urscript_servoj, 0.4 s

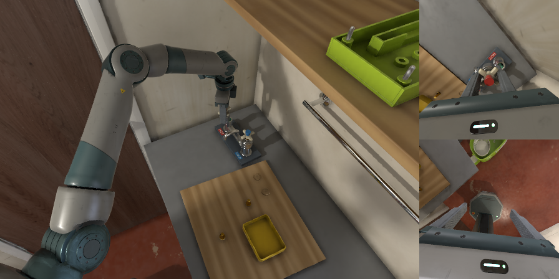R joints 109 14 -72 123 -62 98 -66, 362 2 328, 0 0 -100, 0 -100 0, 128. L joints 26 118 -70 72 130 -63 139, 184 895 152, -1 1 -100, -16 99 2, 43. Torso joints 683. Camera 431 201 956, -26 55 -79, 93 36 -5
servoj([1.9027, 0.2514, -1.2546, 2.1487, -1.0792, 1.7091, -1.1567]) # right
rq_move(0) # right
servoj([0.4522, 2.0639, -1.2240, 1.2579, 2.2698, -1.1073, 2.4279]) # left
rq_move(169) # left
set_torso([0.683])

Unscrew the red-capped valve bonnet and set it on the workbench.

servoj([1.9032, 0.2508, -1.2542, 2.1465, -1.0792, 1.7097, -1.1579]) # right
servoj([0.4929, 2.2259, -1.2834, 1.6700, 2.2022, -0.9406, 2.4348]) # left
rq_move(188) # left
